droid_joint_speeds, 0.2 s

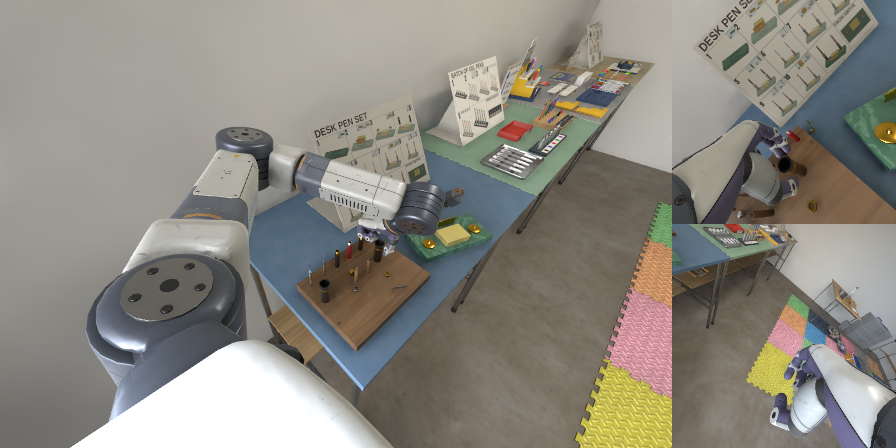R joints 136 76 -126 130 74 -68 56, 470 -300 1012, 0 1 -100, 100 1 0, 11, tips 18 28 107, 18 66 108, 6 43 74, -10 40 66, -21 39 59. L joints 78 60 -91 119 54 -110 134, 469 345 862, 0 0 -100, -21 -98 0, 36, tips 15 -21 124, 24 -72 126, 6 -73 125, -10 -40 66, -21 -39 59. Torso joints 636. Head 51 43. Camera 102 64 1352, 46 56 -69, 78 -63 0

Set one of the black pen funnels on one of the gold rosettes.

[0.00, 0.00, 0.00, 0.00, 0.00, 0.00, 0.00, 0.88, 0.000, 0.000, 0.000, 0.000, 0.000, 0.000, 0.000, 0.000, 0.000, 0.000, 0.000, 0.000, 0.000, 0.000, 0.000, -0.09, -0.02, -0.04, -0.04, -0.09, 0.08, 0.04, 0.63, 0.000, 0.000, 0.000, 0.000, 0.000, 0.000, 0.000, 0.000, 0.000, 0.000, 0.000, 0.000, 0.000, 0.000, 0.000, 0.000, 0.00, 0.00]
